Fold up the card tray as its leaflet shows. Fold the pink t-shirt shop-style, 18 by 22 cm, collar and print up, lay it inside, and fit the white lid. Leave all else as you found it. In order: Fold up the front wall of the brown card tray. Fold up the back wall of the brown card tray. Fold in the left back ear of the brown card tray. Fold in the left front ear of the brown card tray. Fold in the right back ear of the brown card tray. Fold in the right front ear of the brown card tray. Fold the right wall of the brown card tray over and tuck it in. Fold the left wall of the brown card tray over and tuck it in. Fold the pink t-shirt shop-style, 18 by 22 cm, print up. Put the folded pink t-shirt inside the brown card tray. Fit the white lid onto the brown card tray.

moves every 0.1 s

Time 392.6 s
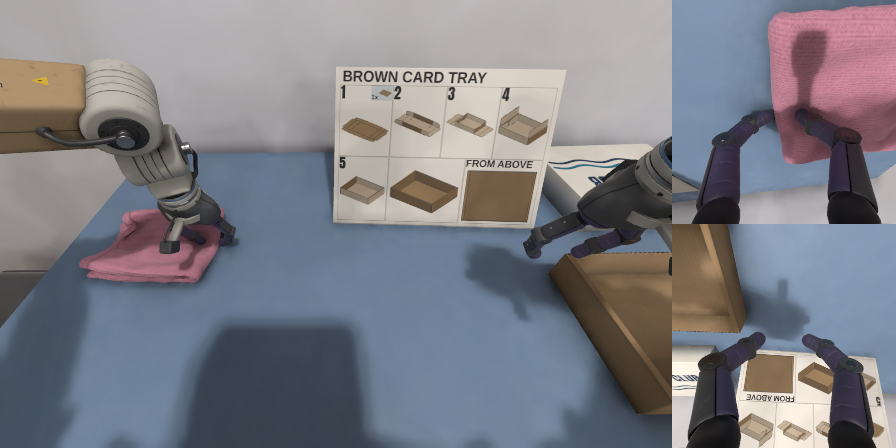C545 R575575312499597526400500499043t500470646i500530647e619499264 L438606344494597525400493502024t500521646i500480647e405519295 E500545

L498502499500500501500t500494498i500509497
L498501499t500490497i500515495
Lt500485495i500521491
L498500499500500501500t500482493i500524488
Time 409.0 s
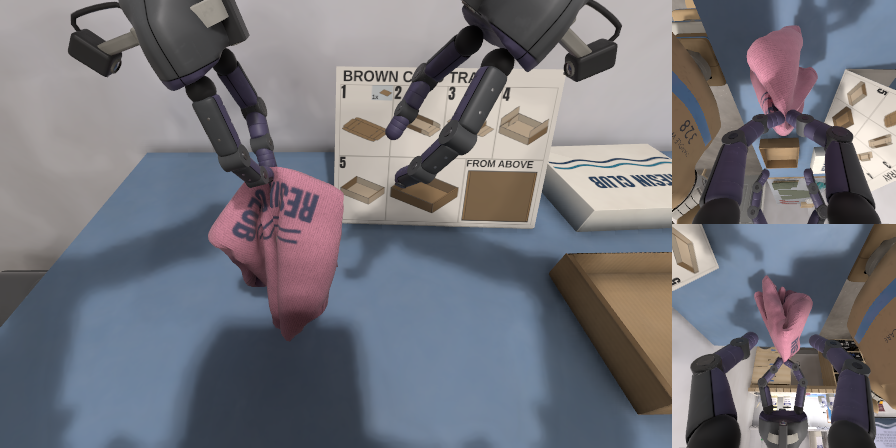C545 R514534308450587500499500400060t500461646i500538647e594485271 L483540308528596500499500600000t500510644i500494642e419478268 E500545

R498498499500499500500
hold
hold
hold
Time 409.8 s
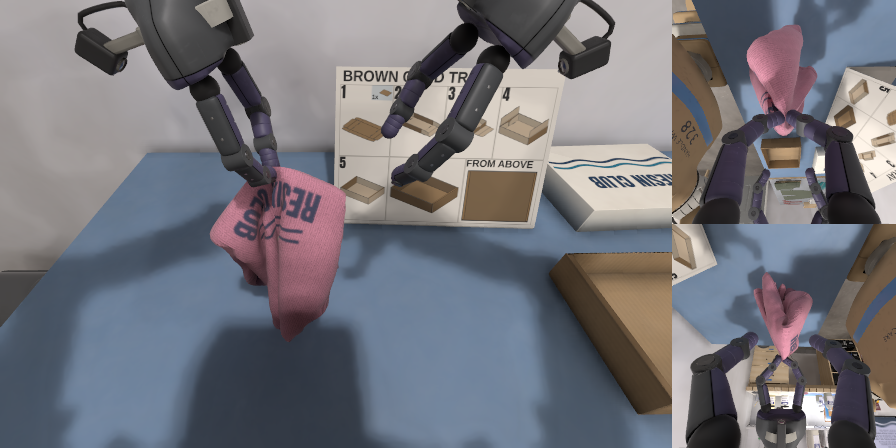C545 R514533308450587500500500400060t500461646i500538647e594485272 L483539308527596500500500600000t500510644i500494642e420477268 E500545

R500499499
hold
hold
hold
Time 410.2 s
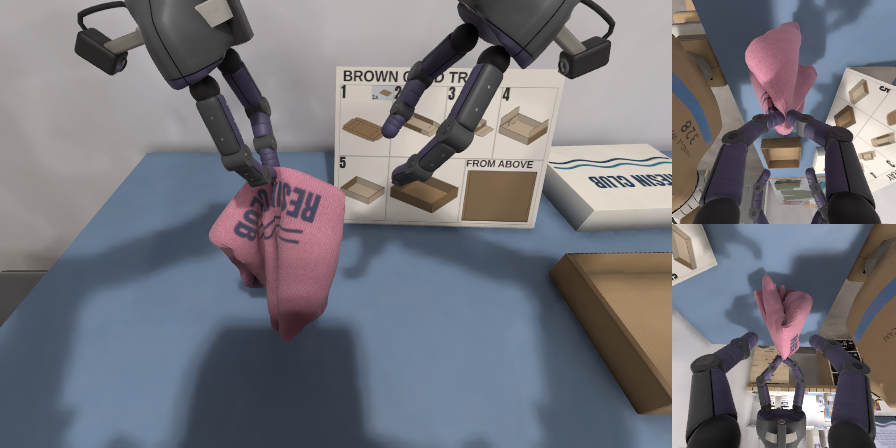C545 R514533308450587500500500400060t500461646i500538647e594485272 L483539308527596500500500600000t500510644i500494642e420477268 E500545

hold
hold
hold
hold
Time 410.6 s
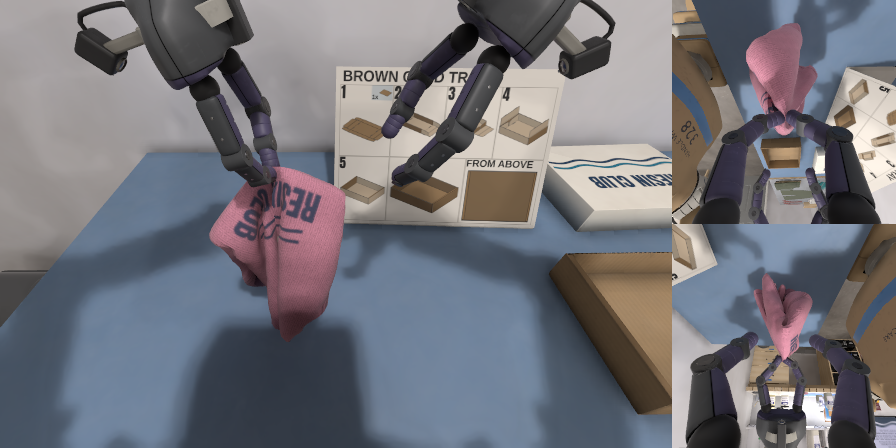C545 R514533308450587500500500400060t500461646i500538647e594485272 L483539308527596500500500600000t500510644i500494642e420477268 E500545

hold
hold
hold
hold
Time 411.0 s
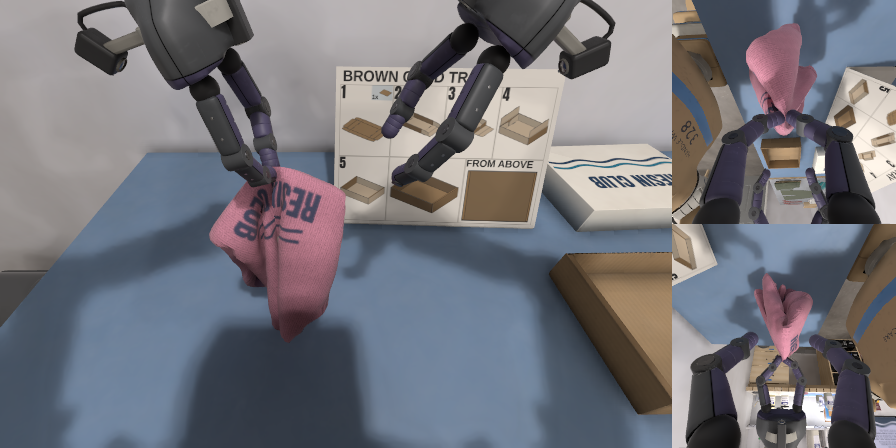C545 R514533308450587500500500400060t500461646i500538647e594485272 L483539308527596500500500600000t500510644i500494642e420477268 E500545

hold
hold
R496500498501500501500
R491502498
R486503498502500501500e495500503
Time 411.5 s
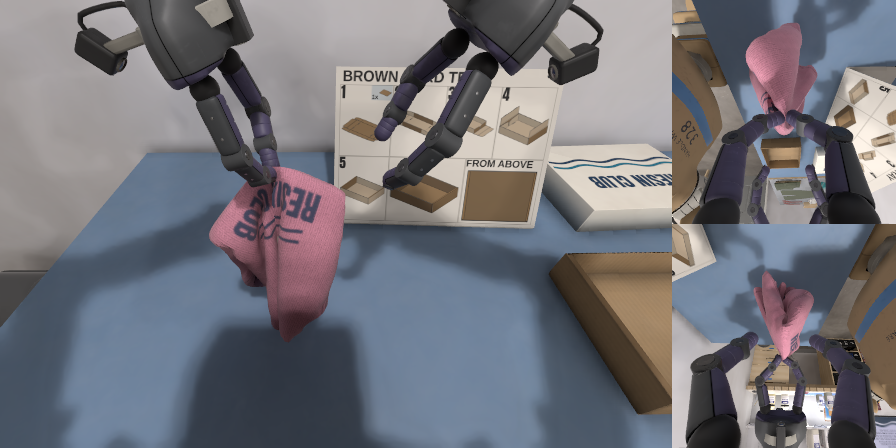C545 R511534308449586501500501400060t500461646i500538647e593486272 L483539308527596500500500600000t500510644i500494642e420477268 E500545

R482504497503500502500t500501500i500498500
R481505497503500502500i500499500
R481506497502500502500
R483508498502500501500t500501500i500499500
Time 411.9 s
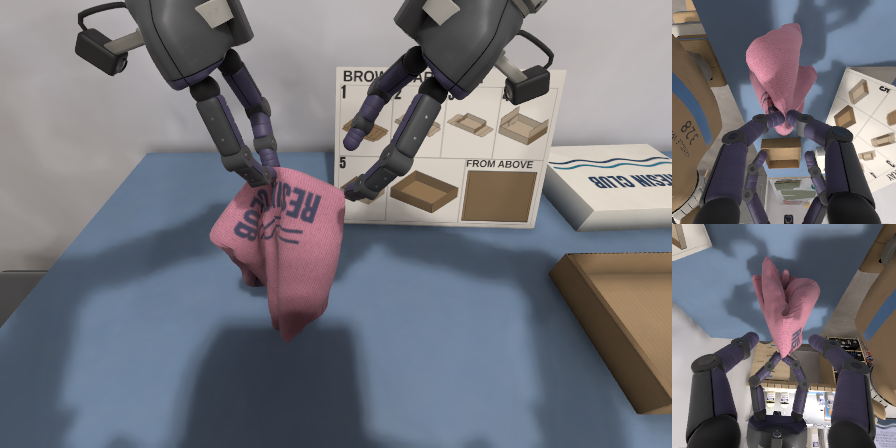C545 R503537308447585504499504400058t500462646i500537647e590486274 L483540308527596500500500600000t500510644i500494642e420478268 E500545

R485510498502500501500
R486512498t500505499i500493499
R488514498t500501500i500499500
R492512499t500505499i500494499
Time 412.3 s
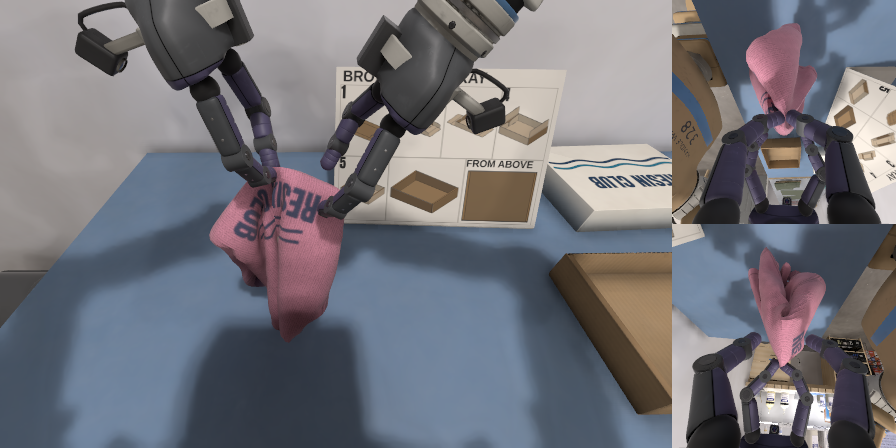C545 R498543307447585505500505400052t500465646i500534647e587488278 L483540308527596500500500600000t500510644i500494642e420477268 E500545

R494508499t500499500i500501500
R497504499t500499500
Ri500503500
hold
hold
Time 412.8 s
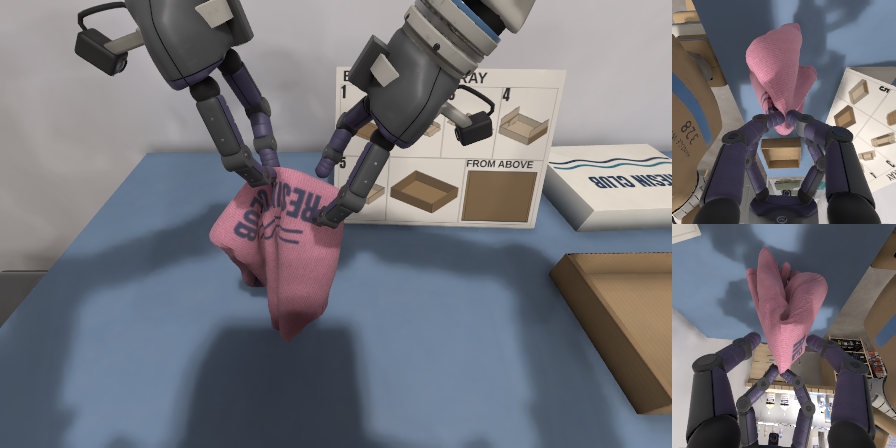C545 R497545307447585505499505400054t500464646i500535646e586489279 L483540308527596500500500600000t500510644i500494642e420478268 E500545

Ri500499500
Rt500505499i500492499
Rt500503500i500498500
Rt500507499i500491498
Rt500499501i500501501
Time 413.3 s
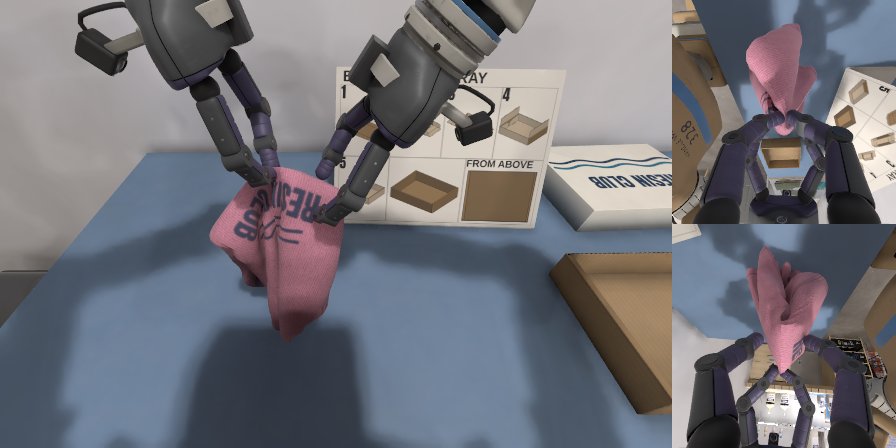C545 R497545307447585505499505400044t500469645i500530646e586489279 L483540308527596500500500600000t500510644i500494642e420478268 E500545

Rt500503500i500495500
Rt500502501i500500501
Rt500506499i500491498
Rt500504500i500498500
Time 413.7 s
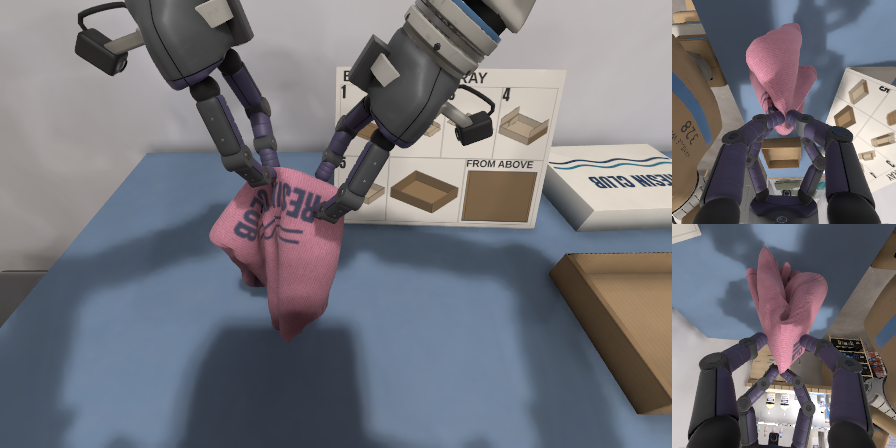C545 R497545307447585505499505400034t500473645i500524645e586489279 L483540308527596500500500600000t500510644i500494642e420478268 E500545

Rt500506498i500491498
Rt500503500i500499501
Rt500508498i500489497
Rt500516495i500477491
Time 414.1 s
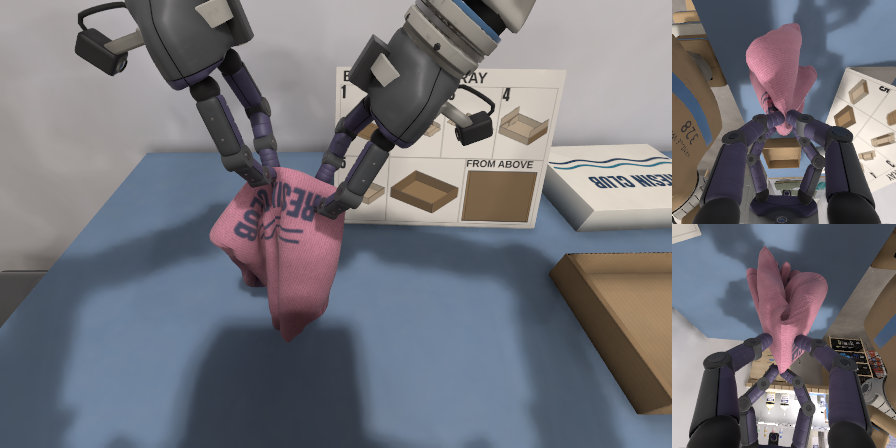C545 R497545307447585505499505400019t500481644i500517644e586489279 L483540308527596500500500600000t500510644i500494642e420478268 E500545

Rt500519493i500473488
Rt500512496i500484494
Rt500505500i500494500
R499499499t500503501i500497501
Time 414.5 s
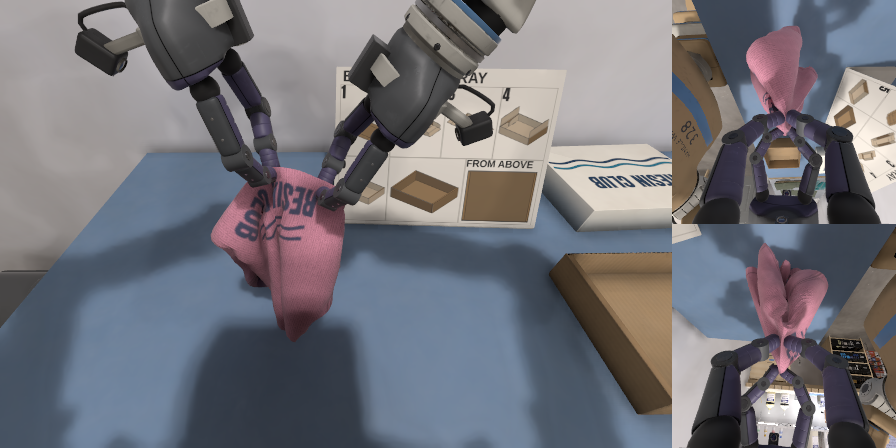C545 R497545307447585505499505400002t500488643i500507642e586489279 L483540308527596500500500600000t500510644i500494642e420478268 E500545

Rt500502500i500498500
Rt500502500i500499501
Rt500501500i500500501
Rt500500501i500502502
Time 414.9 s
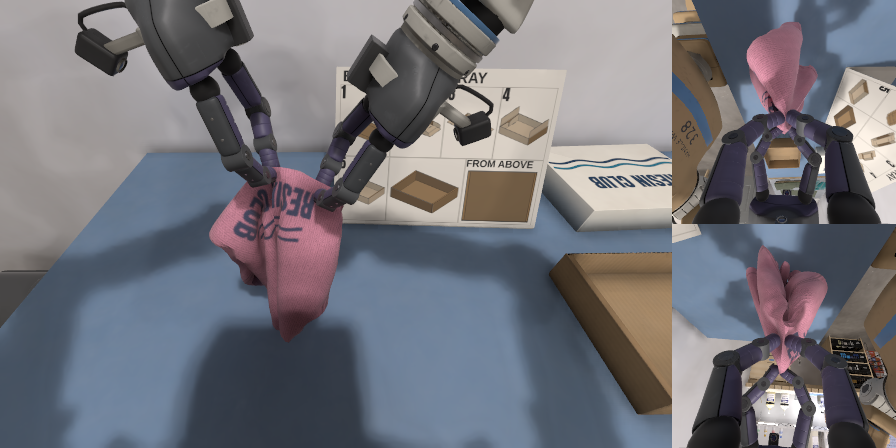C545 R497545308447585505499505400003t500488644i500508644e586489279 L483540308527596500500500600000t500510644i500494642e420478268 E500545

Rt500496502i500506503
R500500499t500501500i500498500
Rt500508497i500488495
Rt500516493i500477488
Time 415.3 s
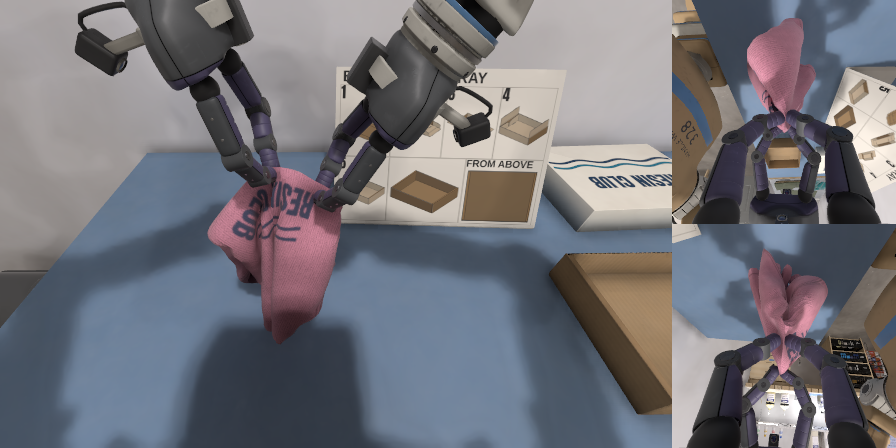C545 R497546308447585505499505400001t500489644i500507645e586489279 L483540308527596500500500600000t500510644i500494642e420478268 E500545

R499499498t500521489i500470481
Rt500526484i500463473
R499500499t500527483i500462472
hold
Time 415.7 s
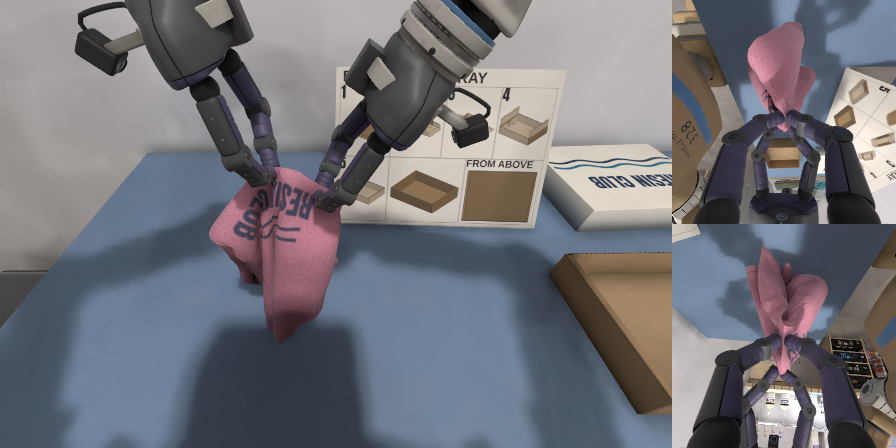C545 R496546308447585505499505400000t500490644i500507644e586490280 L483540308527596500500500600000t500510644i500494642e420478268 E500545

R500499499
hold
hold
hold
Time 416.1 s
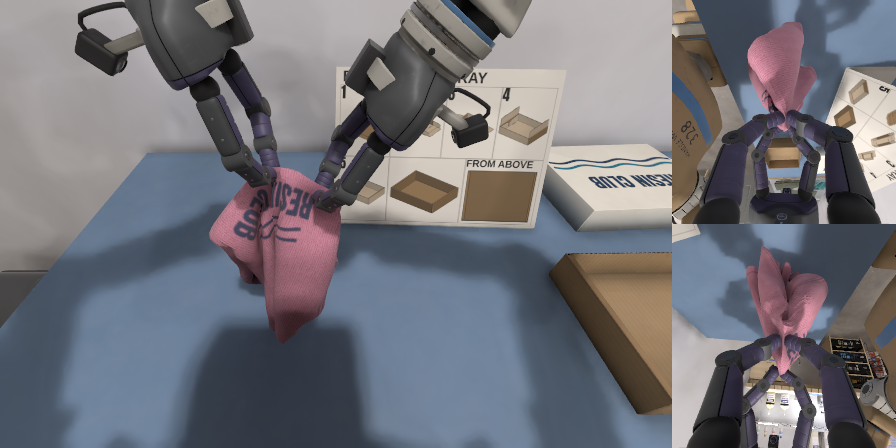C545 R496546308447585505499505400000t500490644i500507644e586490280 L483540308527596500500500600000t500510644i500494642e420478268 E500545

hold
hold
hold
hold
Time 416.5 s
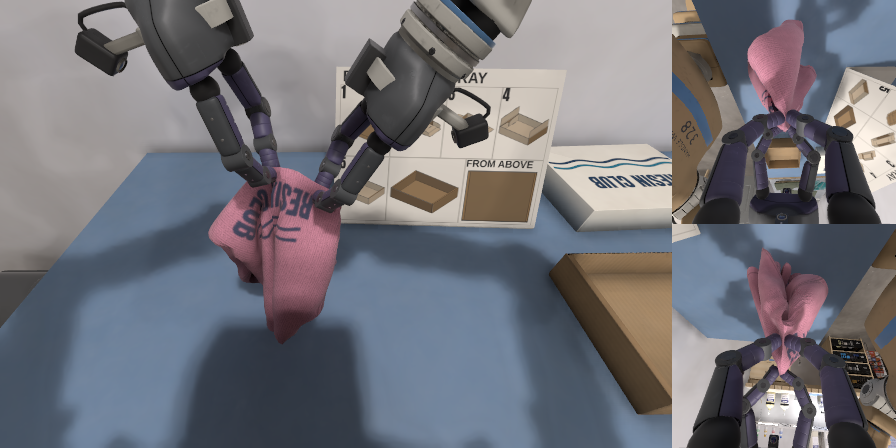C545 R496546308447585505499505400000t500490644i500507644e586490280 L483540308527596500500500600000t500510644i500494642e420478268 E500545

hold
hold
hold
hold
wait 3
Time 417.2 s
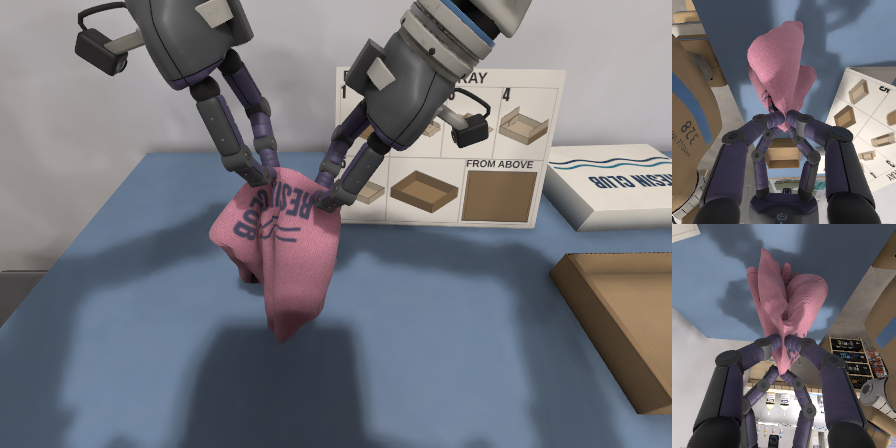C545 R496546308447585505499505400000t500490644i500507644e586490280 L483540308527596500500500600000t500510644i500494642e420478268 E500545

R502498498500500498500 L502499499500500498500
R505497498499500495500 L504500499500500495500
R507497499499500492500 L505500499501500492500
R508496499499500491500 L506501499501500490500
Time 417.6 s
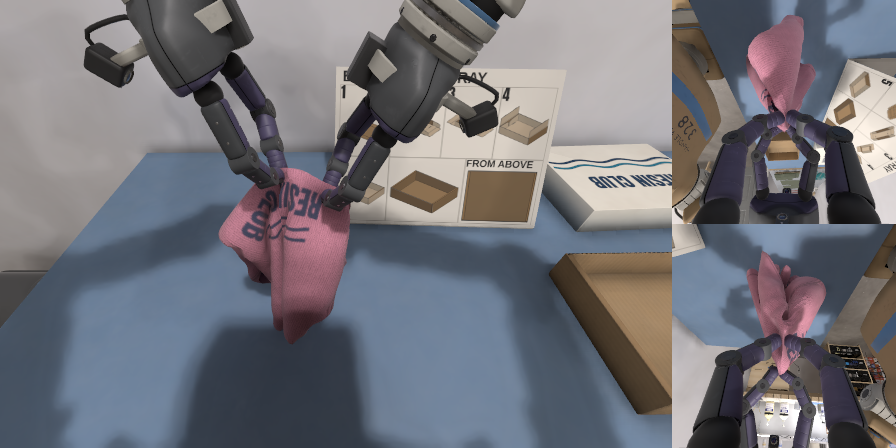C545 R499545307454589504500504400000t500490644i500507644e583487278 L485540308535593500500499600000t500510644i500494642e416480270 E500545

R508496499499501490500 L508501498500500490500
R509496499500501489500 L509501498500500489500
R510495498500500489500 L509501498500500489500
R510495498499500490500 L509501498500500489500e484513507
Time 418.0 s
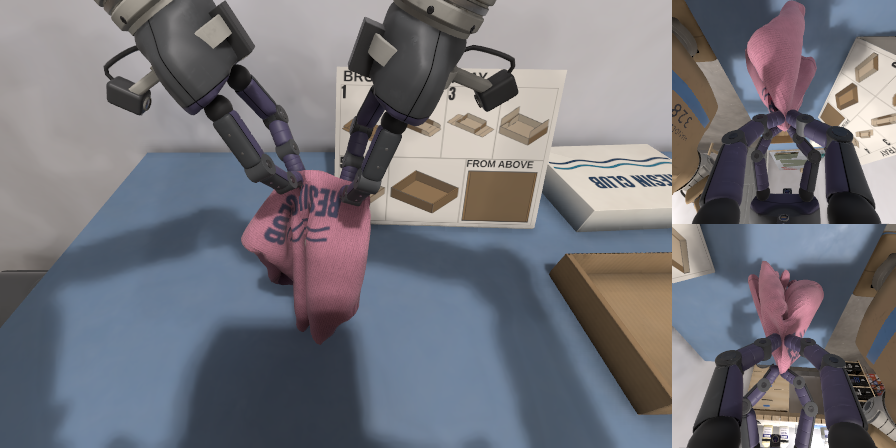C545 R503544307468595503500503400000t500490644i500507644e576482274 L490541308550587500500500600000t500510644i500494642e408485274 E500545

R510496498499501490500 L509501499500500490500
R510496499499501489500 L509501499500500490500
R510496499500500489500 L510501498500501489500
R510496498500500489500 L510501498500501489500
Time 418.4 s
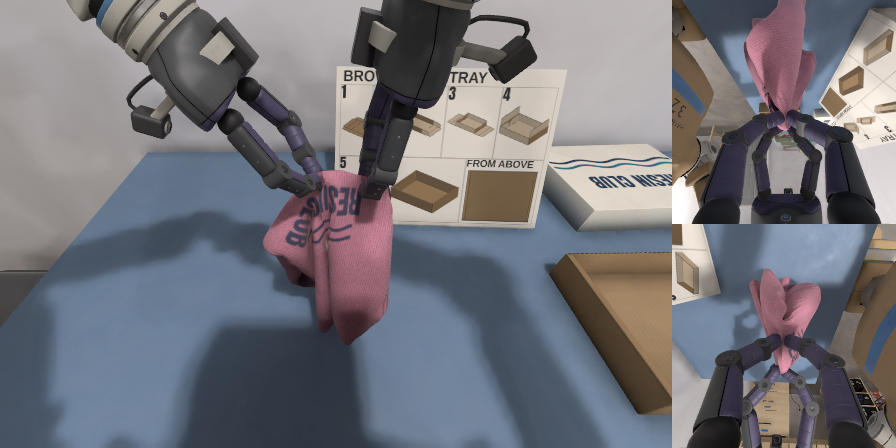C545 R508543307483599502500502400000t500490644i500507644e567478269 L494542308562578500501500600000t500510644i500494642e402491276 E500545

R510497498499500489500 L510502498500500489500
R510497498499500489500 L510502498500500489500
R510496499499500490500 L510501499500500489500
R510496499500500490500 L511501499500500490500i500534476
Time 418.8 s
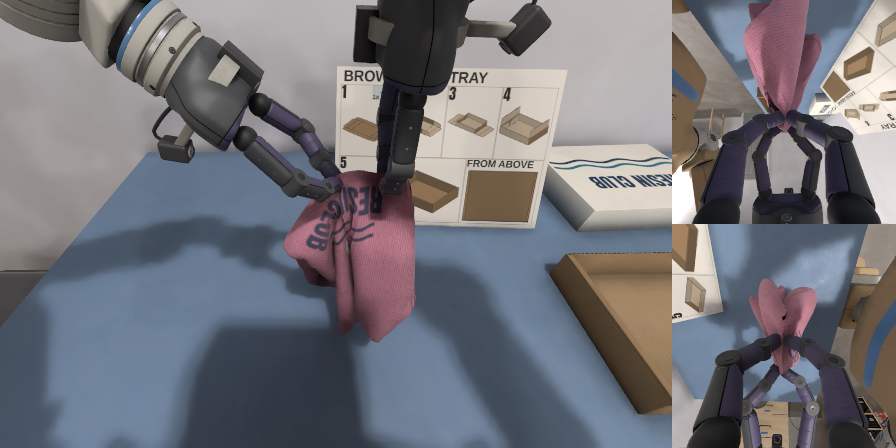C545 R513541307498600500500500400000t500490644i500507644e556476263 L499543308574568500500500600000t500510644i500494642e397498280 E500545

R511497498500500489500 L512501498500500490500
R511497498499500490500 L511501498500500489500
R509497499499500492500 L509501499500500491500
R506497499500500494500 L507501499500500494500
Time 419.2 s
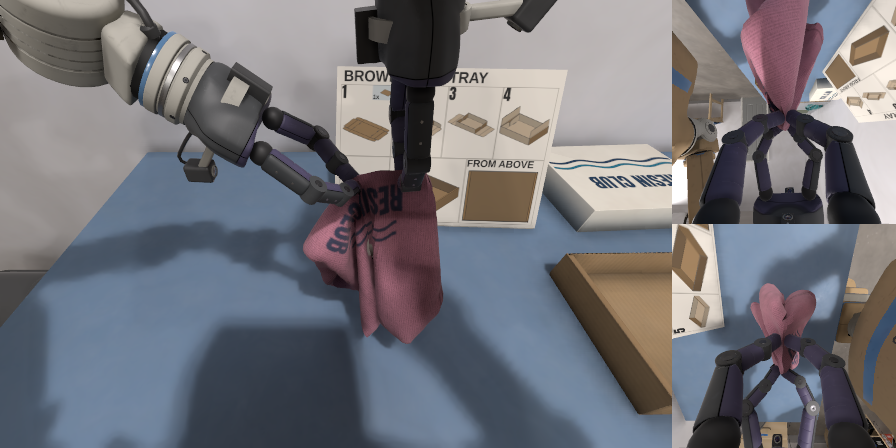C545 R517540307512599500500500400000t500490644i500507644e546476258 L503543308582557500500500600000t500510644i500494643e394504283 E500545

R504498498500500496500
hold
L501499498500500499500
L501499499
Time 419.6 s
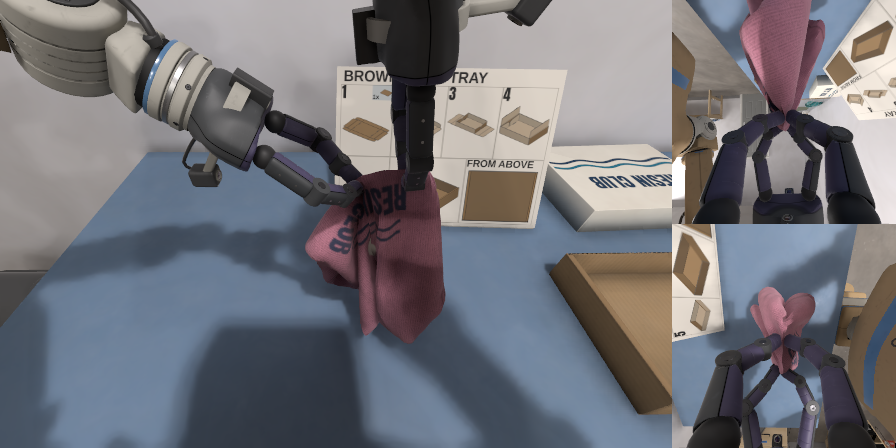C545 R517540307514599499500500400000t500490644i500507644e543477256 L503544308583555500500500600000t500510644i500494643e393506283 E500545

hold
hold
hold
R502499499 L502499498
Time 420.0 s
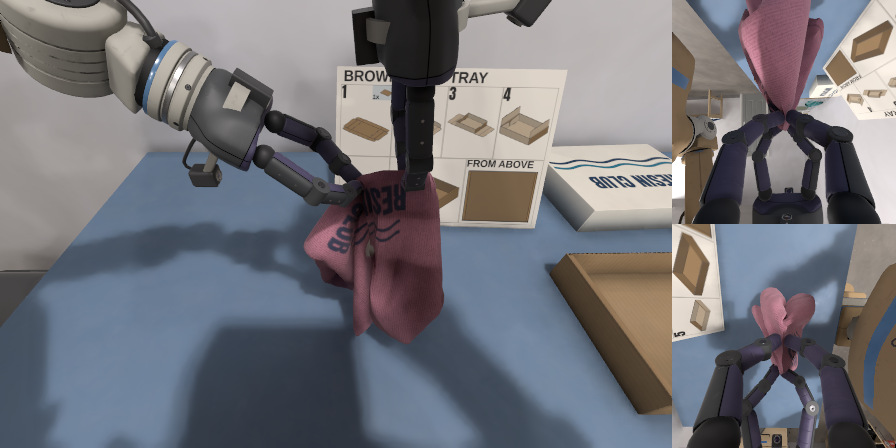C545 R517540307514599499500499400000t500490644i500507644e543477256 L503543308583555500500500600000t500510644i500494643e393506283 E500545

R503499499 L503499498
L502499499
hold
R501499498
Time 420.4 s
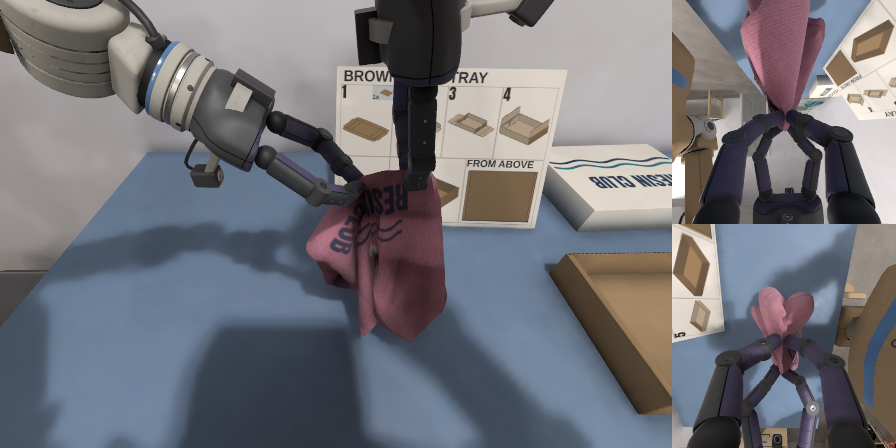C545 R517540307514599499500499400000t500490644i500507644e543477256 L504544308583555500500500600000t500510644i500494643e394506283 E500545

hold
hold
hold
hold
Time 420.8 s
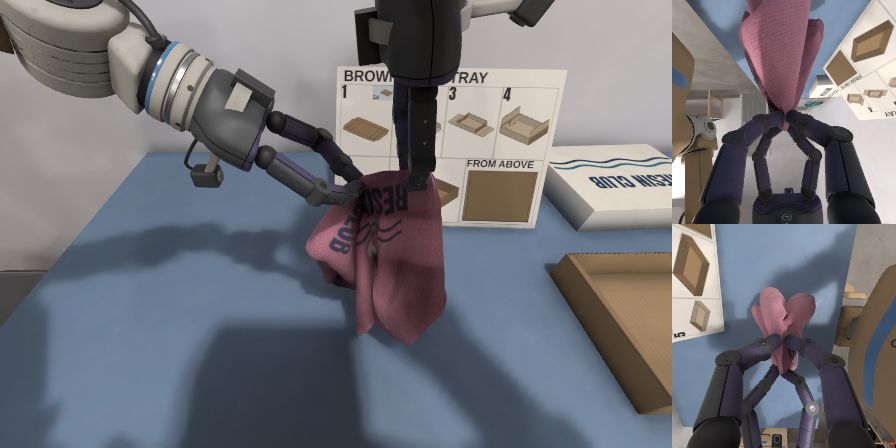C545 R517540307514599499500499400000t500490644i500507644e543477256 L504544308583555500500500600000t500510644i500494643e394506283 E500545

hold
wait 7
L502500499
L504502499500500499500
L505505498500500498500
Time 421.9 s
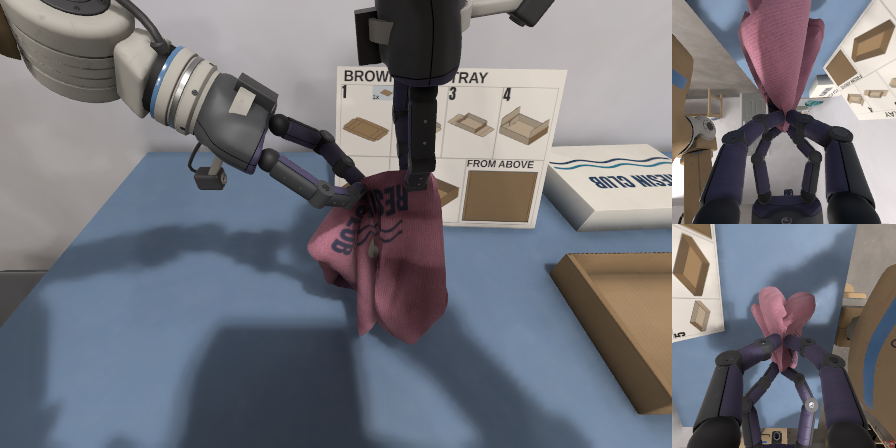C545 R517540307514599499500499400000t500490644i500507644e543477256 L505545308584555500500500600000t500510644i500494643e394506284 E500545

L506507498500500498500
L506507499501500497500
L506506499501500497500
L505505499500500498500
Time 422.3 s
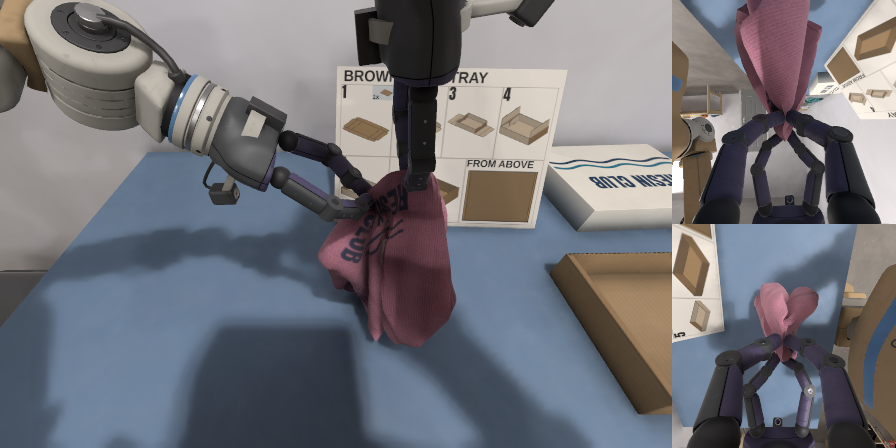C545 R517540307514599499500499400000t500490644i500507644e543477256 L507548308586551500500500600000t500510644i500494643e394510286 E500545

L504503499
L503501499500500499500
hold
hold
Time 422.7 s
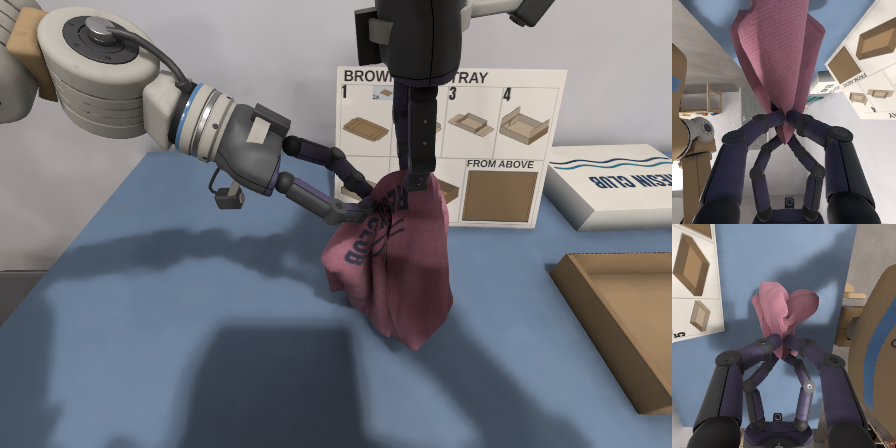C545 R517540307514599499500499400000t500490644i500507644e543477256 L507549308586550500500500600000t500510644i500494643e394511287 E500545

hold
hold
hold
L500499499t500479488i500528482
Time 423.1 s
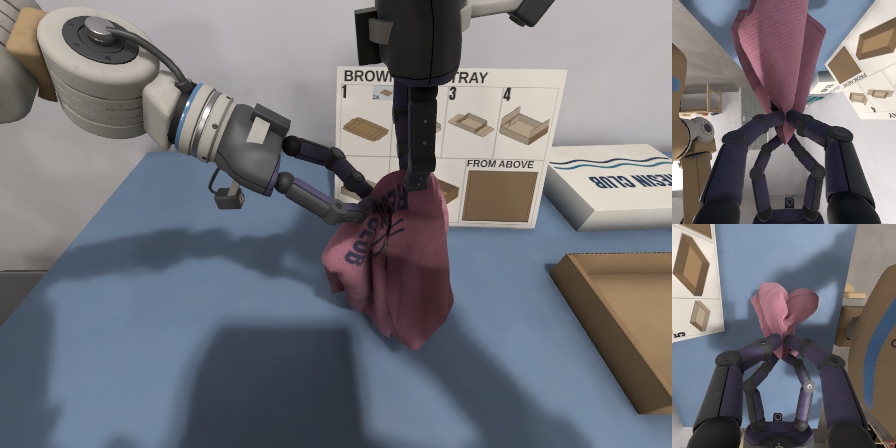C545 R517540307514599499500499400000t500490644i500507644e543477256 L507549308586550500500500600000t500510644i500494643e394511287 E500545

Lt500482491i500525486
Lt500487494i500517491
L500499498t500500499i500501500
L500499498500501500500t500508502i500489503
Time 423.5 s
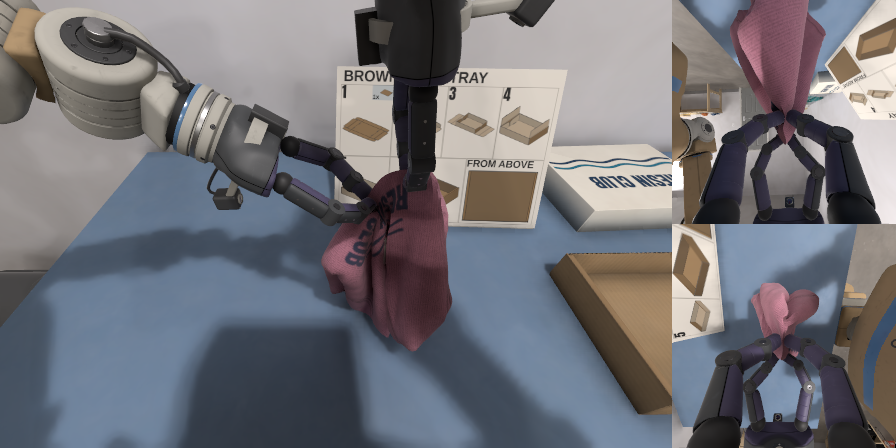C545 R517540307514599499500499400000t500490644i500507644e543477256 L507549308586550500500500600001t500511644i500493643e394511286 E500545

L499499499t500511502i500486503
L499499499t500512502i500485503
L498499499t500507501e498500499
L497500499500500499500t500504500i500494500e497500498
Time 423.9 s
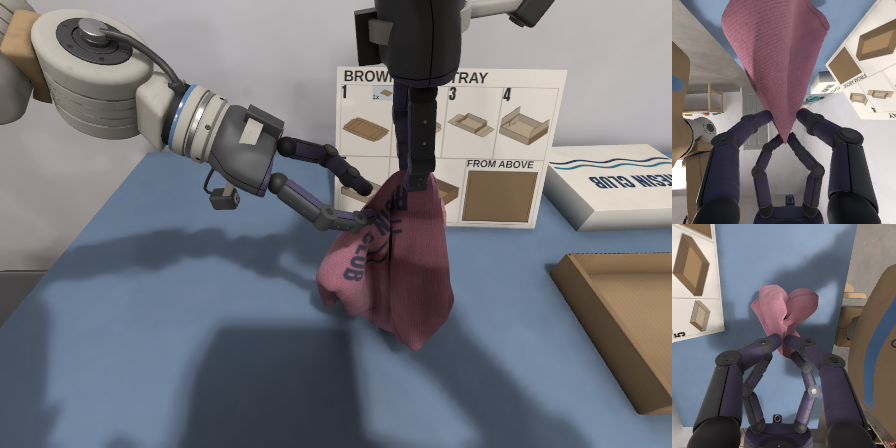C545 R517540307514599499500499400000t500490644i500507644e543477256 L506549308587550499501500600028t500523646i500478647e393512286 E500545

L496500499t500505500i500494500
L495500499t500504500
L495500499t500505500i500495500
L495500498500500499500i500496500
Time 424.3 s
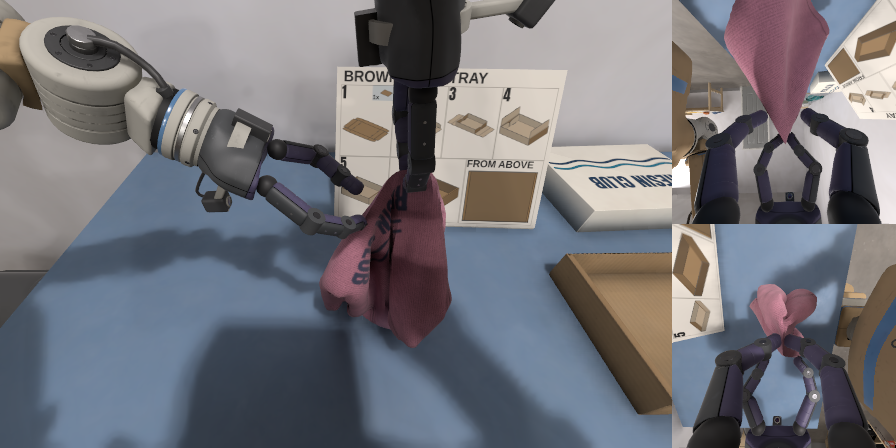C545 R517540307514599499500499400000t500490644i500507644e543477256 L503550308587549499501500600039t500529646i500472646e391512285 E500545

L494500498t500505500i500495500
L494501499
L495501499t500505500i500495500
L495500498500500499500
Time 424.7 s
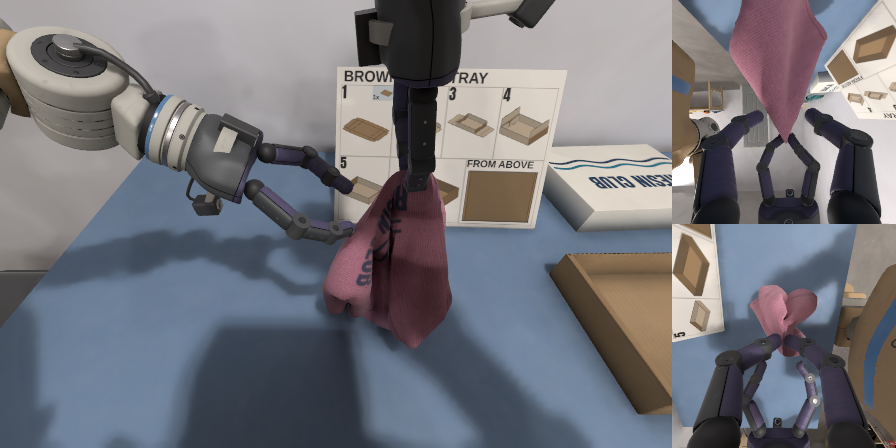C545 R517540307514599499500499400000t500490644i500507644e543477256 L501550308588548499501500600050t500534646i500467646e388513284 E500545

L494500498t500505500i500494500
L494500499
L495500499t500504500i500496500
L497500499
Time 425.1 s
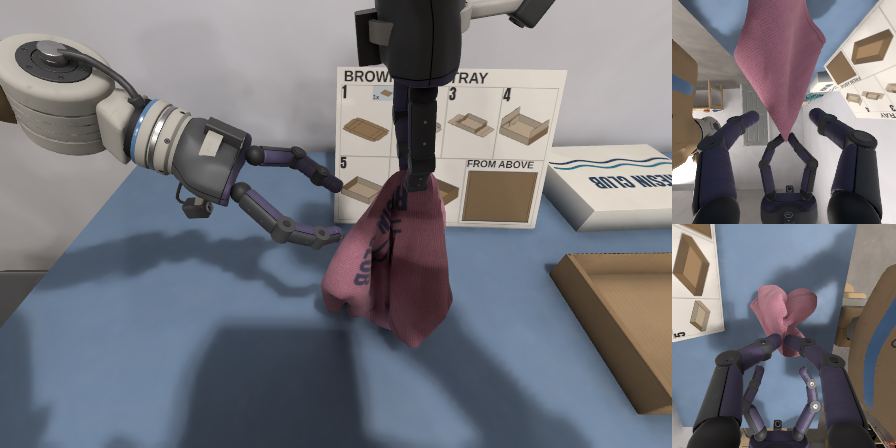C545 R517540307514599499500499400000t500490644i500507644e543477256 L498551308588547499501500600059t500539646i500462646e385515282 E500545

L498500499
L499499499500500499500i500499500
hold
L501499499500500500500
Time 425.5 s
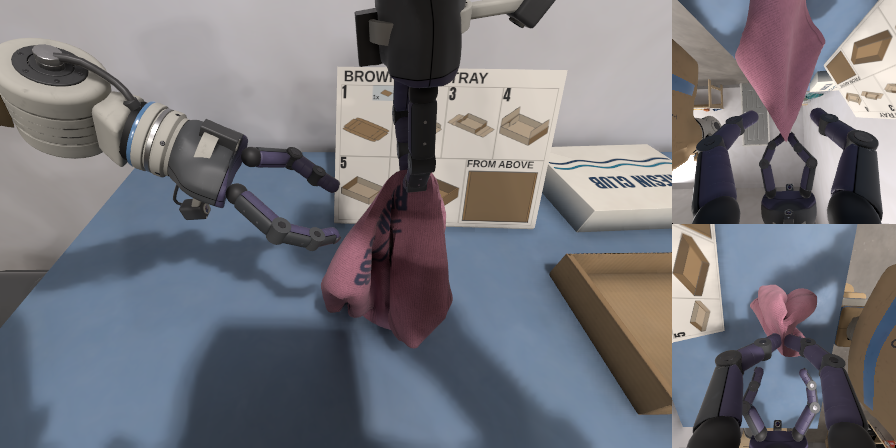C545 R517540307514599499500499400000t500490644i500507644e543477256 L497551308588547499501500600061t500539646i500461646e384516281 E500545

hold
hold
R502499499500503500500 L500499499501500500500
R502499499500506500500 L498499499502499501500i500499500
R502500499501509501500 L496499500503499501500
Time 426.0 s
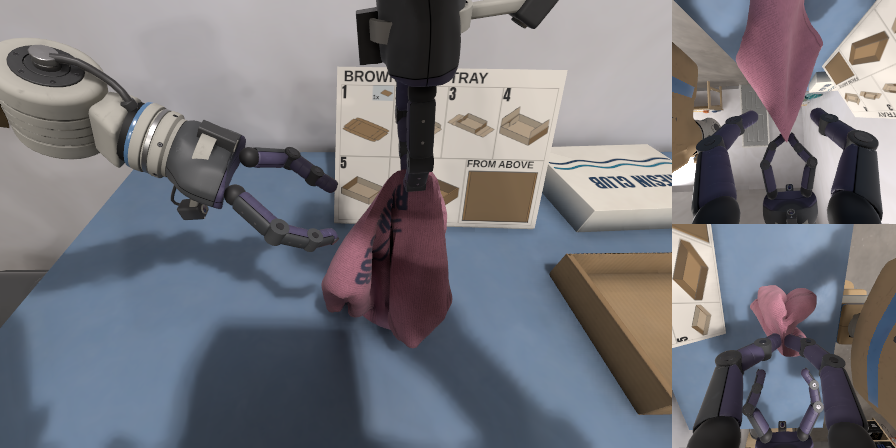C545 R518540307514599499494500400000t500490644i500507644e543477257 L496551308588547501500498600061t500539646i500461646e384516281 E500545

R502500499501511501500 L495500501504499501500
R503499499500513501500 L495500501505499501500
R503499499500513501500 L495500500505499501500t500501500i500499500
R503499499500513501500 L495500500505499501500
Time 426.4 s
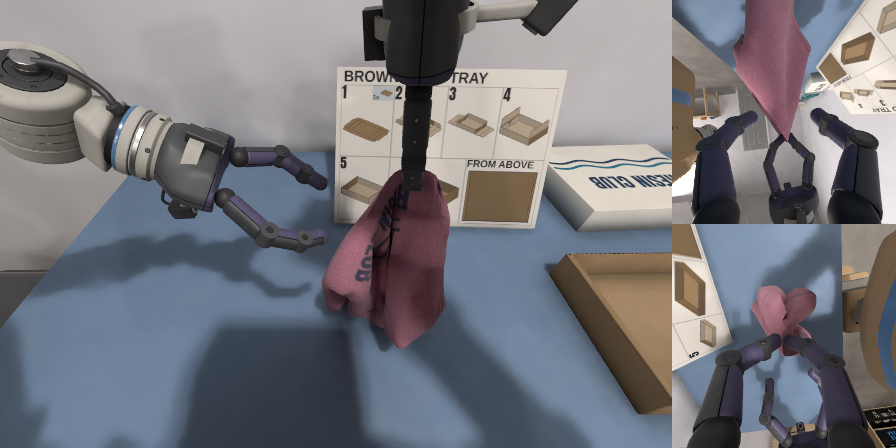C545 R518541307512599497475500403000t500490644i500507644e544478258 L493552309587548506499491600062t500540646i500461646e382515279 E500545

R503499499501512500500 L496500501504499501500t500501500
R503499499501513500500 L495500501504499501500t500501500
R503499499500513501500e501501503 L495500500504499501500
R503499500500513501500 L495500500504499501500
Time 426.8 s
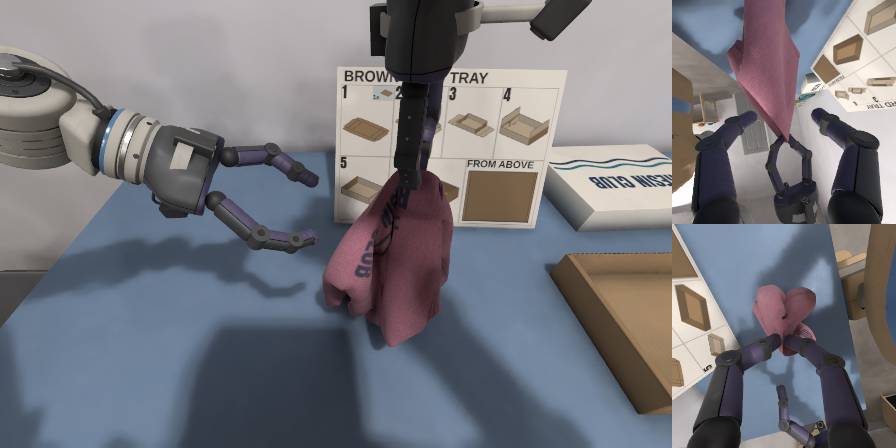C545 R519540307511599495457500410000t500490644i500507644e544478259 L491553310587549510497485599064t500541646i500460646e380516277 E500545

R503499500501513501500 L495500501505499502500t500501500i500499500
R503500499501512501500e503500504 L495500501505499501500
R503500499500512501500e504499502 L496501501504499501500
R503499499500513500500 L498502500504498501500
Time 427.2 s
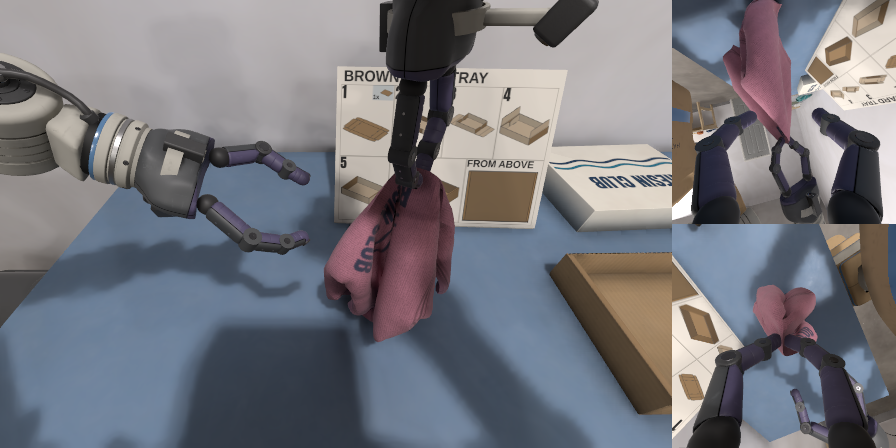C545 R520540308509599494440500420000t500490644i500507644e546478260 L488553311586549514496479598065t500541646i500460646e378516275 E500545

R503499499501513500500 L501502500505498501500i500499500
R502499499501512501500 L502503500505499501500
R503499499501512501500e505499504 L503503501504499501500
R503499498500513501500 L503503501504499501500
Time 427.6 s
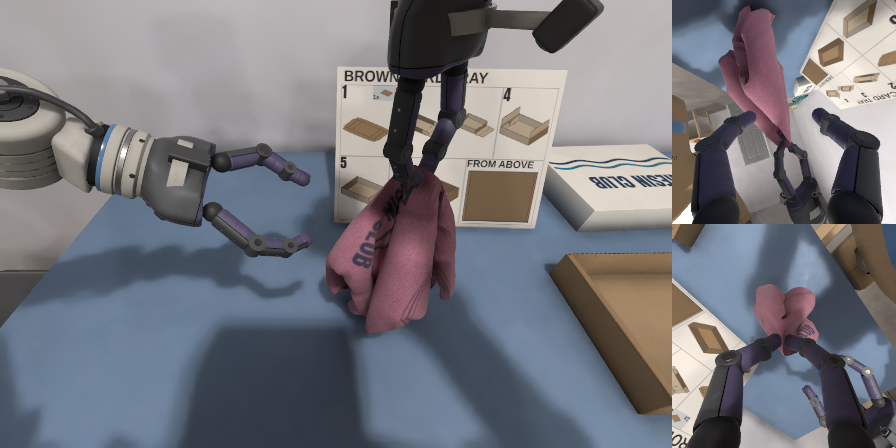C545 R520541308507600494426501432000t500490644i500507644e547478261 L489555311585549520494472596065t500542646i500459646e378516276 E500545

R503499498500513500500 L503503500504499501500
R503499499501513500500e504500501 L503503500504499501500
R502500499501513501500 L502503501505499501500t500501500i500499500
R503499499501513501500 L503503501505499502500
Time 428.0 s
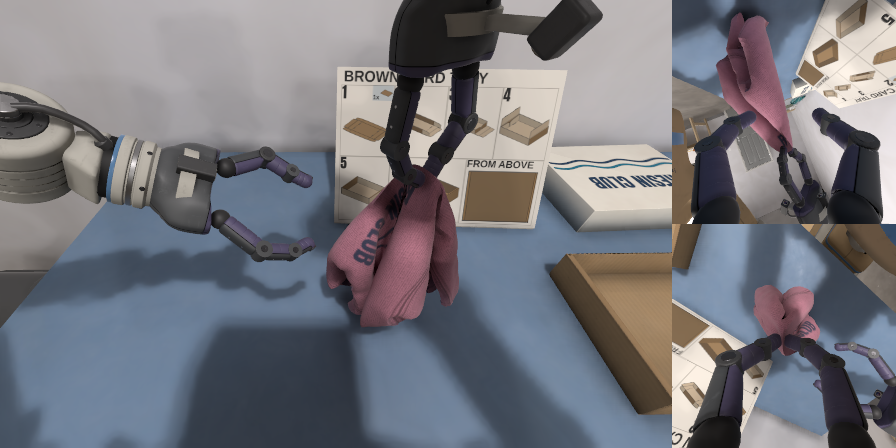C545 R521541308505600493414500448000t500490644i500507644e550477262 L490557312584549524493466594066t500542646i500459646e379516276 E500545

R503499499501512501500 L503503500504499501500
R503499499501513500500e504500502 L503503500504498501500
R502499498500513500500 L502503501504498501500
R502498498500510501500 L502502500504499501500
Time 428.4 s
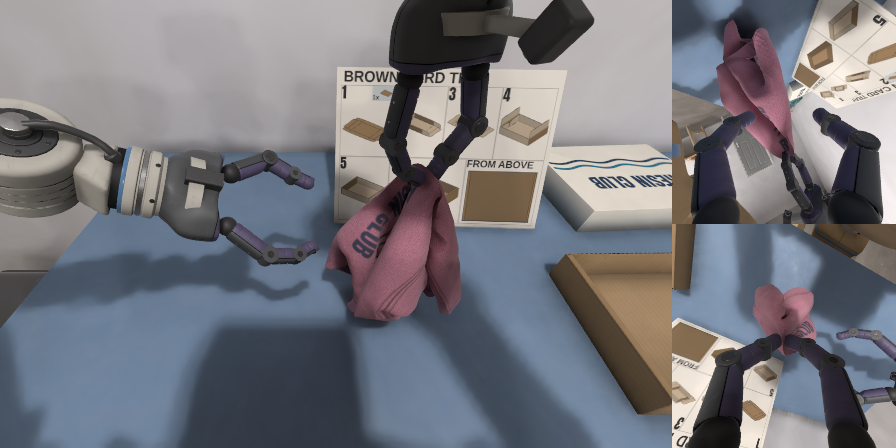C545 R521541308503600493406501465000t500490644i500507644e552477263 L490559313582549529492460591067t500542646i500458646e380517278 E500545

R502499499500507501500 L502501500
L502500500
L501499499501500500500e501496499
Le501497499
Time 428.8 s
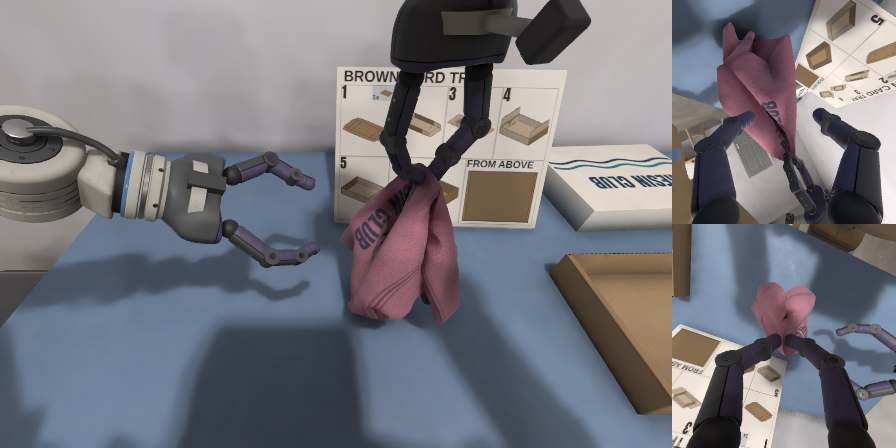C545 R521541308502600493405500469000t500490644i500507644e553477264 L490559313582548530492458591067t500542646i500458646e380516278 E500545

hold
hold
hold
hold
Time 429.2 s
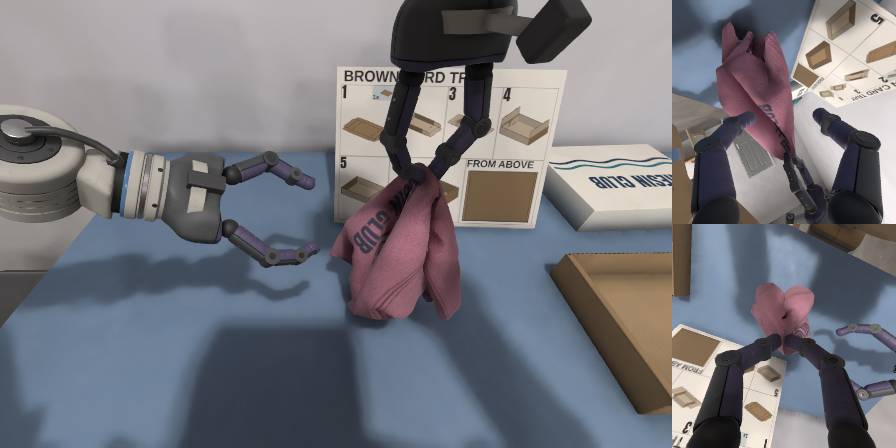C545 R521541308502600493405500469000t500490644i500507644e553477263 L490559313582548530492458591067t500542646i500458646e380516277 E500545

L501499499
hold
hold
hold
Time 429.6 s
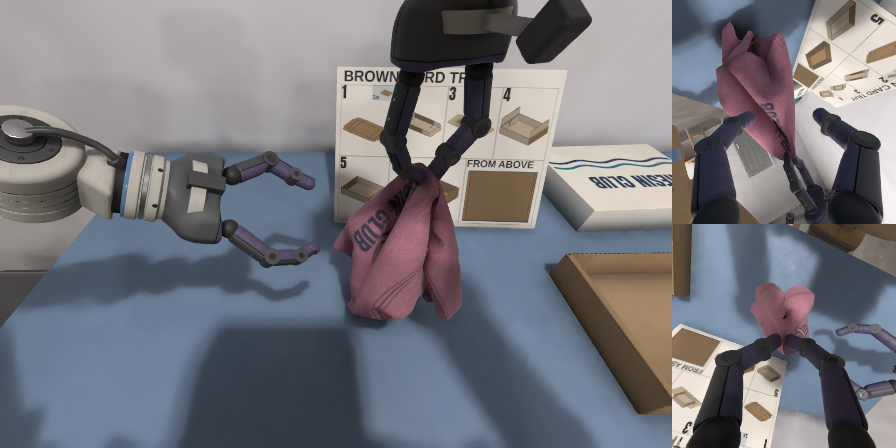C545 R521541308502600493405500469000t500490644i500507644e552477263 L490559313582548530492458591067t500542646i500458646e380516278 E500545

hold
hold
hold
hold
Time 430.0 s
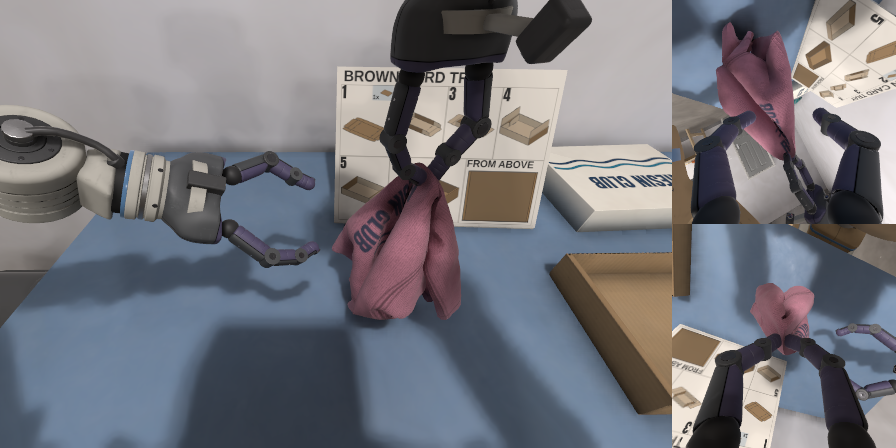C545 R521541308502600493405500469000t500490644i500507644e553477263 L490559313582548530492458591067t500542646i500458646e380516278 E500545

L504500499497500498500
L507502500494501496500
L511504500491502494500
L513505500489502492500
